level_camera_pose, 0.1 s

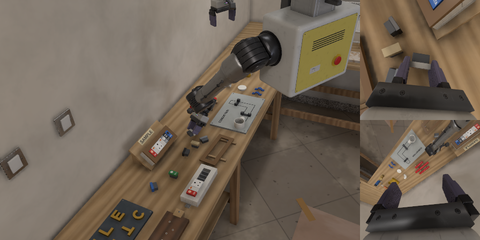R 147 578 1504, 0 100 0, -87 0 -50, 94. L -33 1155 1418, -54 74 -41, -50 12 86, 44. Base. Camera 1208, -6 60 79, 100 9 0
R537644626500600500413500450094 L492789604446574459450512586044 B500500500

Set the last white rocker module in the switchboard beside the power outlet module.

L492786601448575459463523590033
